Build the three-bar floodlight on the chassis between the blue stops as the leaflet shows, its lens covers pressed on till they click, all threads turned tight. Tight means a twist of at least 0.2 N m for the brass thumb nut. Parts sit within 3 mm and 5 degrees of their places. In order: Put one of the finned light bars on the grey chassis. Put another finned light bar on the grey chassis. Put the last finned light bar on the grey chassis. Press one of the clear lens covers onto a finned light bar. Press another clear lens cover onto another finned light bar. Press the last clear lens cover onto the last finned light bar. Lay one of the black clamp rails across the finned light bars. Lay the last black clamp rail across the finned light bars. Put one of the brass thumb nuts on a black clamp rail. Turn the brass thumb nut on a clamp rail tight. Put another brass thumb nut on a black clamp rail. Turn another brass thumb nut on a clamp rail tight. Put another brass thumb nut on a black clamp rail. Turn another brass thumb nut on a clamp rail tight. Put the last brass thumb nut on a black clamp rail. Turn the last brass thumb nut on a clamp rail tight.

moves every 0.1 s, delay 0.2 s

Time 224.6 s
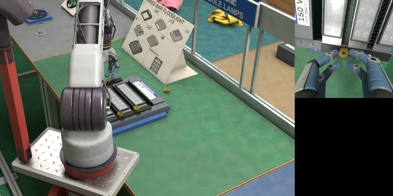C534 R452762681500600500425500434023t519481647i518519647m482515646r482484646e453637610

R506500503500543500500t500526487i500464480m500476485r500524486
R507500503500551500500t500522490i500467483m500480489r500520490
R509500501500556500500t500520491i500469485m500483491r500517491
R509500500500557500500t500519492i500471486m500485492r500516492
R509500498500557500500t500518493i500473488m500486493r500514493
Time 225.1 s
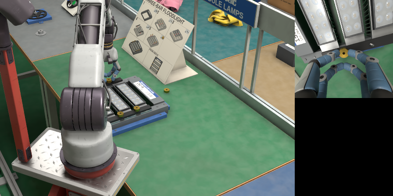C534 R455762682500600500401500490017t519484646i518517646m482504642r482494642e455638611

R508500496500556499500t500517493i500475489m500488494r500512494
R507500495500556499500t499516494i500477490m500489495r500510495
R506500494500557500500t499514495i500479492m500491496r500508497
R505500493500557500500t500513495i500480492m500493496r500507497
R503500492500557500500t500516493i500477490m500489494r500511495
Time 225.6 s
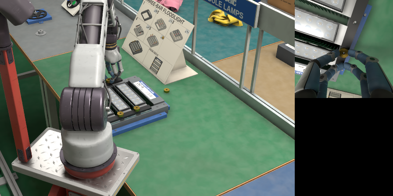C534 R458762680500600500436500577018t519483646i518517646m482505643r482494642e457637610

R501500491500557499500t500526487i500464480m500477485r500523486
R500500491500555499500t500529485i500461476m500473482r500527482
R499500493500549500500t500524488i500465481m500478487r500522487
R498500494500541500500t500527486i500462478m500475484r500525484
R498500496500533500500t500524488i500465481m500479487r500521487
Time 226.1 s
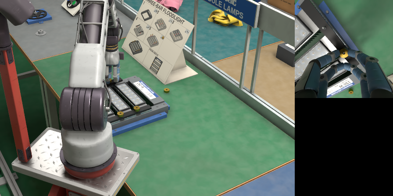C534 R459762676500600500526500596017t518484646i518517646m482504642r482494642e457634608

R498500497500528500500t500527486i500462478m500475484r500525484
R498500497500525500500t500521490i500469484m500482490r500518490
R497500497500524500500i500470485r500517490
R497500498500524499500t500524488i500466481m500479487r500521487
R497500498500525499500t500527486i500462478m500475484r500525484
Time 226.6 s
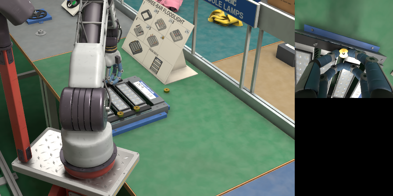C534 R458762674500600500572500570017t518483646i518517646m482505642r482494642e457633608

R497500498500525500500t500530483i500459474m500471480r500528481
R497500498500525500500t501531482i500457472m500470478r500530479
R497500498500524500500
R497500499500523500500
R497500499500519500500
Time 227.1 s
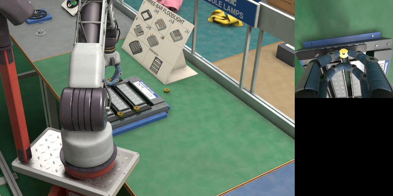C534 R456762673500600500594500534017t518484646i518517646m482504642r482494642e456633607

R498500500500513500500
R500500500500499500500
hold
hold
R500500500500501500500
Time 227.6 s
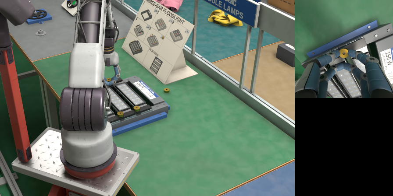C534 R456762673500600500598500518017t518484646i518517646m482504642r482494642e455633607

hold
hold
R499500500500505500500
R498500500500512500500
R498500500500516500500
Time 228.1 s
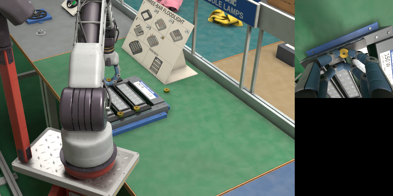C534 R456762673500600500599500516017t518484646i518517646m482504642r482494642e455633607

R498500500500517500500
R497500500500518500500
R497500500500518500500
R498500499500513500500
hold
